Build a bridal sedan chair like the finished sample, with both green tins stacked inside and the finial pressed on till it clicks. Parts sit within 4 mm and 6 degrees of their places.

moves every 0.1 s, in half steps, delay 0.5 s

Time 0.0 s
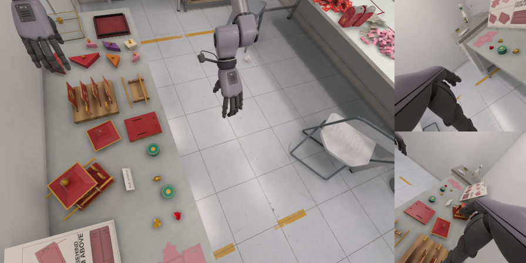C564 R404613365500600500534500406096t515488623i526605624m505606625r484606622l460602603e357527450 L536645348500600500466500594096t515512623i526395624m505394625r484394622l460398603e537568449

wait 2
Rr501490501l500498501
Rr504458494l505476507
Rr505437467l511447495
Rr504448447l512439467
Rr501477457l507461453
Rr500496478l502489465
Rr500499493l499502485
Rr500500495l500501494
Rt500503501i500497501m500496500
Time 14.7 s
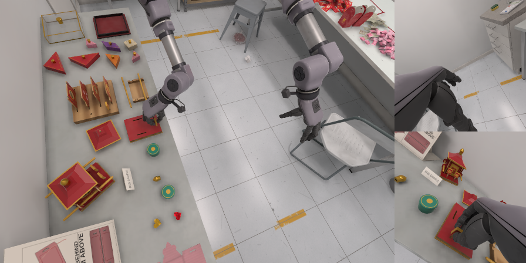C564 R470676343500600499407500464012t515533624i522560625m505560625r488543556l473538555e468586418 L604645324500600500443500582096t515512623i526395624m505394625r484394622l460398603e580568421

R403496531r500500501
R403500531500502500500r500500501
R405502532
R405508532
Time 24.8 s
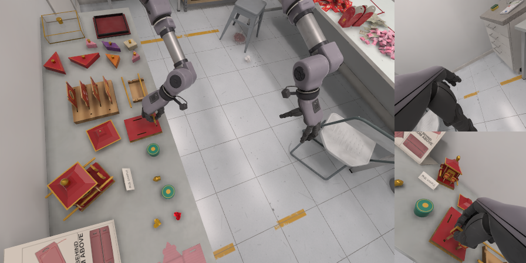C564 R470673343491600500407492464003t515538624i521556625m505556624r489540561l473538555e471586418 L604645324500600500443500582096t515512623i526395624m505394625r484394622l460398603e580568421

hold
hold
Rr500501499l500501499
hold
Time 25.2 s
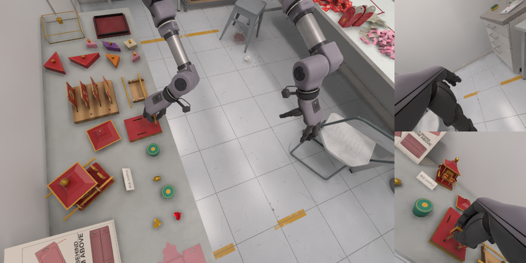C564 R470674343487599500407488466003t515538624i521556625m505556624r488541558l473539553e473587416 L604645324500600500443500582096t515512623i526395624m505394625r484394622l460398603e580568421

hold
Rr500501500l500499502
hold
hold
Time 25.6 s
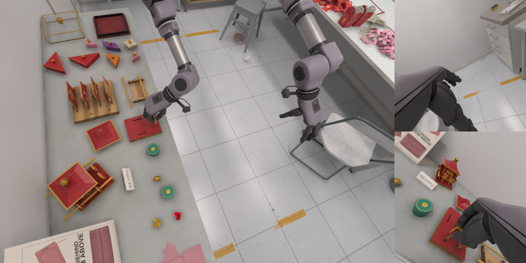C564 R470674343487599500407488466003t515538624i521556625m505556625r488542556l472541551e473587416 L604645324500600500443500582096t515512623i526395624m505394625r484394622l460398603e580568421

Rl500499502
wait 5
R501504497502496499500
R501506497506494498500
R499504498506494498500
R499502498506494498500
R500504500
hold
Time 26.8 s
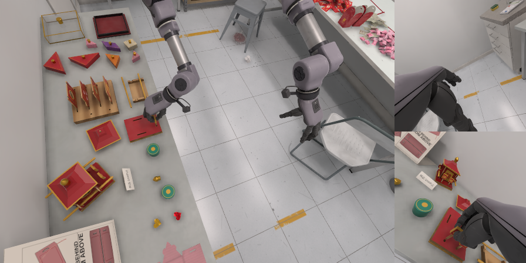C564 R470674343487599500407488466003t515538624i521556625m505556625r488543556l473539554e473587416 L604645324500600500443500582096t515512623i526395624m505394625r484394622l460398603e580568421

R502504499
R500504500
R500504500
R500506500
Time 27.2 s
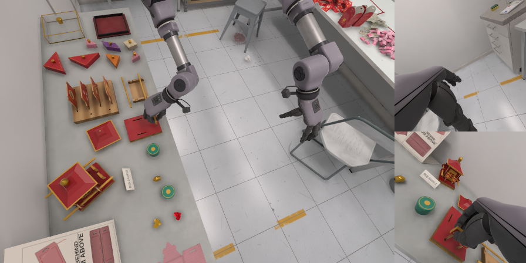C564 R470675343488599504408491461003t515538624i521556625m505556625r488543556l473539554e473587416 L604645324500600500443500582096t515512623i526395624m505394625r484394622l460398603e580568421

R499508498
R500510500
R500512500
R500512500
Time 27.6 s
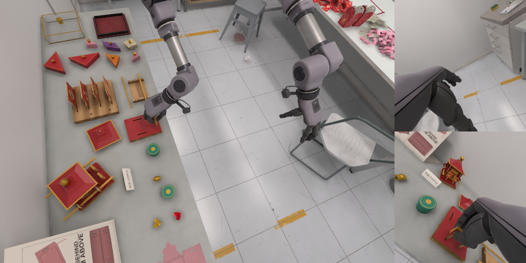C564 R470676343488599504409491461003t515538624i521556625m505556625r488543556l473539554e473587415 L604645324500600500443500582096t515512623i526395624m505394625r484394622l460398603e580568421

R500508500
hold
hold
R500502500t501507498i500496499m500497499l500499501
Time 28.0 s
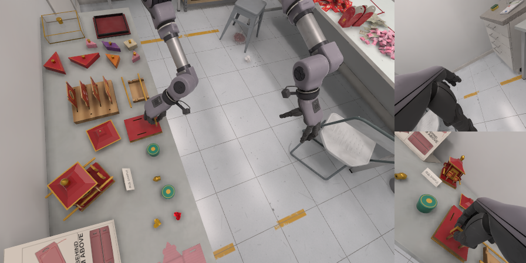C564 R470677343488599504408491461003t515538624i521556625m505556625r488543556l473539554e474587414 L604645324500600500443500582096t515512623i526395624m505394625r484394622l460398603e580568421

R500504500t500502500i500499500m500499500l500499500
Rt500499500i500501500m500501500l500501500
R500504500l500501499
Rt500499500i500501500m500501500
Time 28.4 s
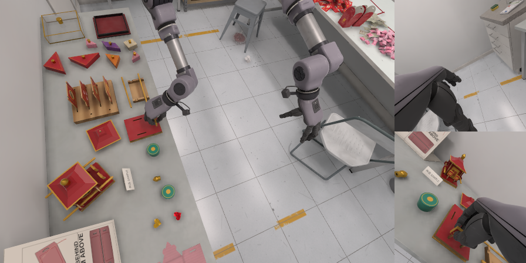C564 R470679343488599504408491461003t515538624i521556625m505556625r488543556l473539554e475587413 L604645324500600500443500582096t515512623i526395624m505394625r484394622l460398603e580568421

R500496500i500501500m500501500
R500478500t500497500i500503500m500503500
R497462505499500498500t500493500i501507500m500507500r500499503l500499502
R485460524498500492500m500507500r500498506l500499504
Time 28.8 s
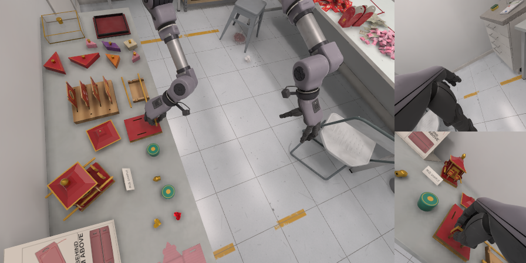C564 R470680343488599504408491461006t515537624i521557625m505557625r488543556l473539554e475587413 L604645324500600500443500582096t515512623i526395624m505394625r484394622l460398603e580568421

R472466545496502487500t500495500r500497507l500499504
R470480552495502485500i500502500r500499505l500500503
R475488541496500487500r500500504l500500502
R488496523498500492500
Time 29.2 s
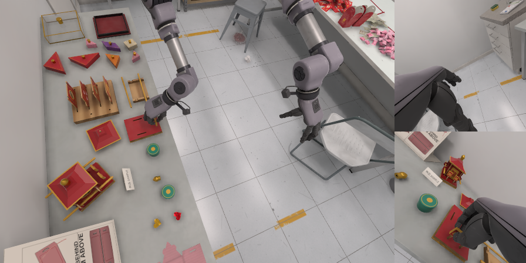C564 R470675343489599504408491461012t515534624i522560625m505560625r488543557l473539554e473587416 L604645324500600500443500582096t515512623i526395624m505394625r484394622l460398603e580568421

Rr500500502
hold
R499500498
hold
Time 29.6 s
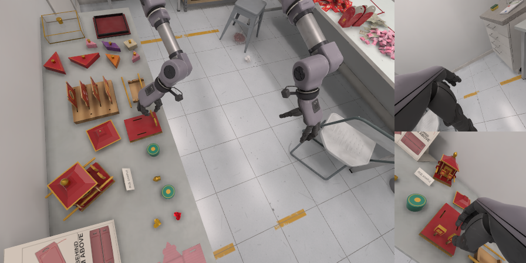C564 R465670352499600501408499462021t515529624i522565625m505565625r489540564l473538559e462583428 L604645324500600500443500582096t515512623i526395624m505394625r484394622l460398603e580568421

hold
R500520500t500501500i500499500m500498500
R500538500t500504500i500496500m500495500
R501542502
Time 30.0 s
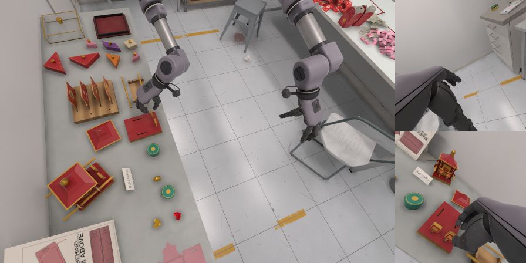C564 R465670353500600500408500462021t515529624i522565625m505565625r489540566l473538559e461583429 L604645324500600500443500582096t515512623i526395624m505394625r484394622l460398603e580568421

R501534502t500504500i500496500m500495500
R500518500t500504500i500496500m500495500
R500506500i500496500
Rt500504500i500496500
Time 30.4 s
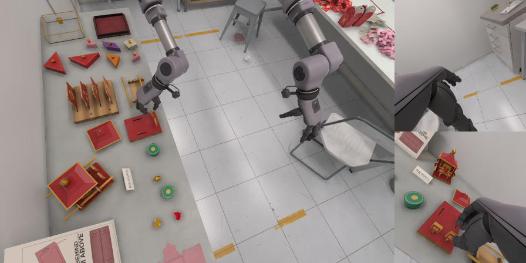C564 R465674353500600500408500462019t515530624i522564625m505563625r489540566l473538559e462584428 L604645324500600500443500582096t515512623i526395624m505394625r484394622l460398603e580568421

Rt500502499i500499499m500498499
Rt501506498i500497499m500496498r500500498l500500499
R500496500t501510497i500495499m500494498r500500497l500500497
R500482500t501510497i500495499
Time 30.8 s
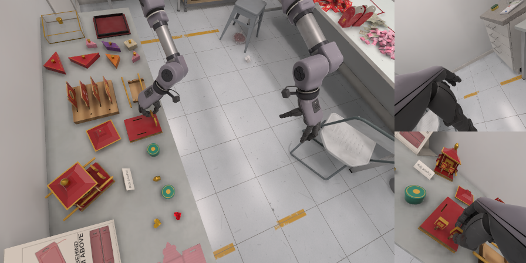C564 R465679353500600500408500462008t515535624i521559625m505557625r489540566l473538559e464584426 L604645324500600500443500582096t515512623i526395624m505394625r484394622l460398603e580568421

R500468500499500503500r500500497
R504470499499502509500i500495498m500495498r500500497l500500498
R510482499497506516500l500500498
R512496498497506516500r500500497l500500498
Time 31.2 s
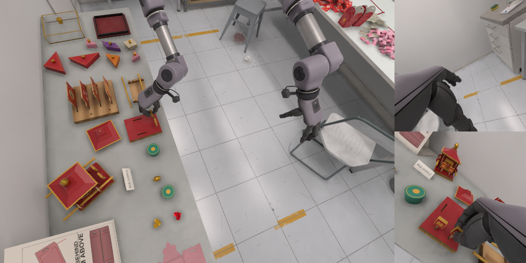C564 R465679353500600500408500462004t515537624i521557625m505555625r489540565l473538559e464584426 L604645324500600500443500582096t515512623i526395624m505394625r484394622l460398603e580568421

R506504500500504513500t501510497l500501498
R503506501501502508500
R503504501499502504500r500501498l500501498
hold
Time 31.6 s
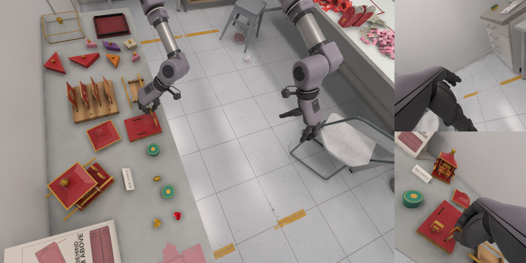C564 R465673353494600499407494464003t515538624i521556625m505554625r489540561l473538555e465584427 L604645324500600500443500582096t515512623i526395624m505394625r484394622l460398603e580568421

hold
Rr500501498l500501499
hold
hold
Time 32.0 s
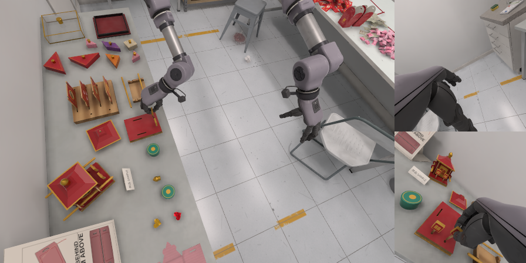C564 R466674353487599499407488466003t515538624i521556625m505554625r489540559l473539553e468585426 L604645324500600500443500582096t515512623i526395624m505394625r484394622l460398603e580568421

Rt501509497r500501500l500500502
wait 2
Rl500499501
hold
Rl500499501
hold
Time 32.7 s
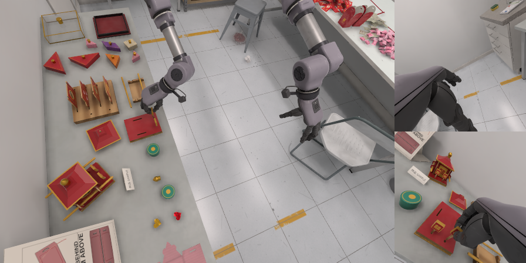C564 R466674353487599499407487466003t515538624i521556625m505554625r488543556l472540552e469585426 L604645324500600500443500582096t515512623i526395624m505394625r484394622l460398603e580568421

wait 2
R502502499502494499500
R501504497502488499500
R499504498503486497500
R498504501505486496500
R500502500503486497500
R500502500504488499500
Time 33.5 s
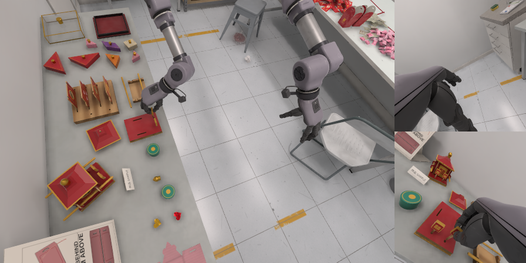C564 R466674353487599499407488464003t515538624i521556625m505554625r488543556l473539554e469585426 L604645324500600500443500582096t515512623i526395624m505394625r484394622l460398603e580568421

R500502500
R500502500
R500504500
R500506500
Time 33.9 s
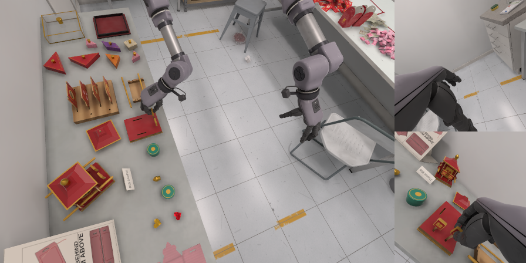C564 R466675353489599500411490456003t515538624i521556625m505554625r488543556l473539554e467585427 L604645324500600500443500582096t515512623i526395624m505394625r484394622l460398603e580568421

R500506500
R500506500
R502508499
R502510499
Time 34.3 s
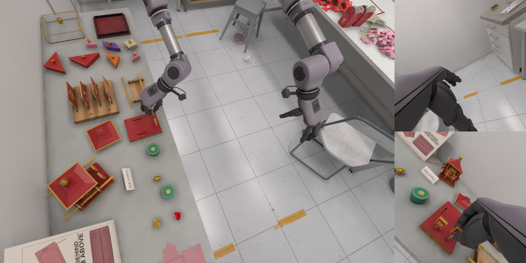C564 R466675353489599501413491452003t515538624i521556625m505554625r488543556l473539554e466585427 L604645324500600500443500582096t515512623i526395624m505394625r484394622l460398603e580568421

R500512500
R498512501
hold
R500502500
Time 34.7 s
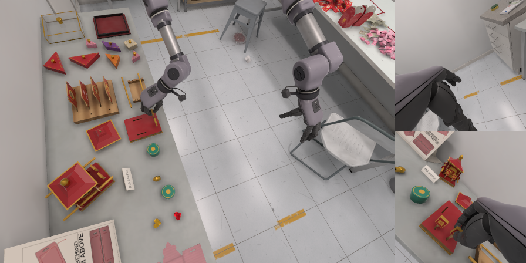C564 R466676353489599501413491452003t515538624i521556625m505554625r488543556l473539554e467585427 L604645324500600500443500582096t515512623i526395624m505394625r484394622l460398603e580568421

hold
hold
R500502500t500505499i500498499m500498499
R500504500t500501500i500499500m500499500
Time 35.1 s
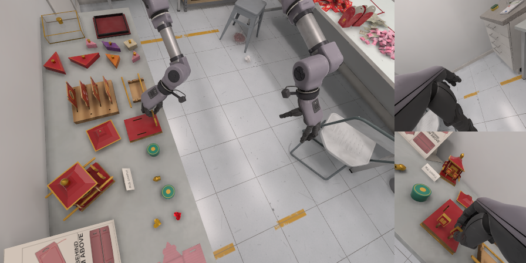C564 R466679353489599501413491452003t515538624i521556625m505554625r488543556l473539554e468585425 L604645324500600500443500582096t515512623i526395624m505394625r484394622l460398603e580568421

Rt500499500i500501500m500501500
hold
R500502500t500499500i500501500m500501500
R500498500i500502500m500502500
R500476500t500495500i500505500m500505500
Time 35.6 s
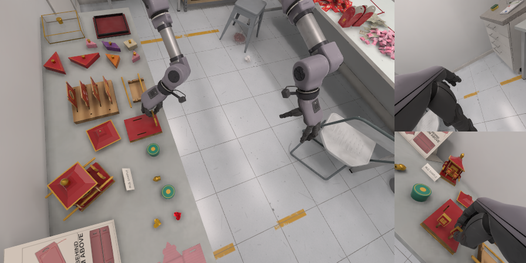C564 R466679353489599501413491452003t515537624i521557625m505555625r488543556l473539554e468585425 L604645324500600500443500582096t515512623i526395624m505394625r484394622l460398603e580568421

R501450496500498500500t500491500i501509500m500510500r500498504l500499502
R501434477499492498500t500488500i501511500m500513500r500497506l500499504
R502426453501488496500t500488500i501512500m500513500r500497507
R503418436501484496500t500488500i501512500m500512500r500499506l500500503
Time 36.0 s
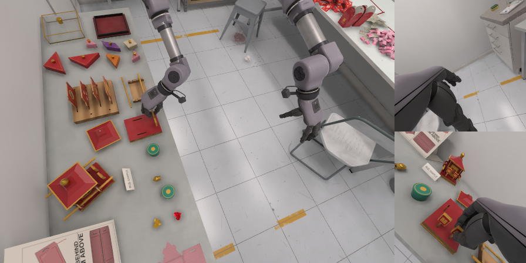C564 R466679353489599501413491452007t515535624i521558625m505556625r488543556l473539554e468585425 L604645324500600500443500582096t515512623i526395624m505394625r484394622l460398603e580568421

R505416431501482496500t500488500i501512500m500511500
R506420433501482496500t500488500i501511500m500511500
R505420431500482494500t500488500i501511500m500511500r500500501
R505418429500482494500t500488500i501511500m500511500r500500501
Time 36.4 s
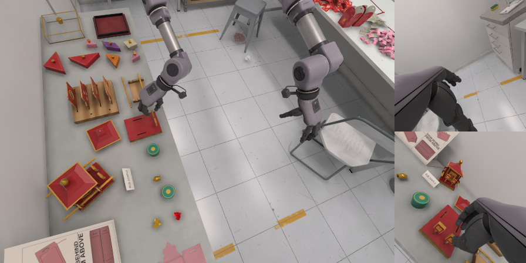C564 R466666348491600501415493448031t515524624i523570625m505569625r489540562l473538558e463584428 L604645324500600500443500582096t515512623i526395624m505394625r484394622l460398603e580568421

R503418432501482496500t500488500i501511500m500512500
R505418431501482496500t500492500
R504422434501482496500
R502438447501486496500
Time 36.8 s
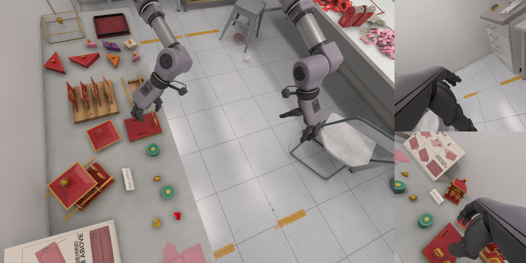C564 R468651335494600500421495438056t515511624i524583625m505582625r489540565l473538559e457583424 L604645324500600500443500582096t515512623i526395624m505394625r484394622l460398603e580568421

R502454461499488496500
R502476480
hold
hold
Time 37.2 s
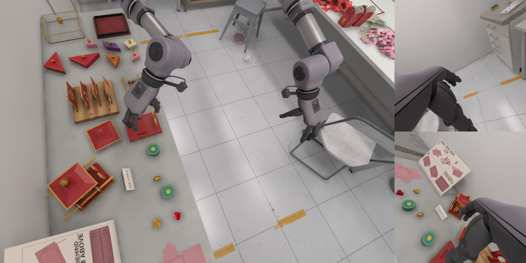C564 R469633321498600500430499428081t515498624i525595625m505594625r489540566l473538559e449581413 L604645324500600500443500582096t515512623i526395624m505394625r484394622l460398603e580568421

hold
hold
hold
R500506500 L500506500e500506500
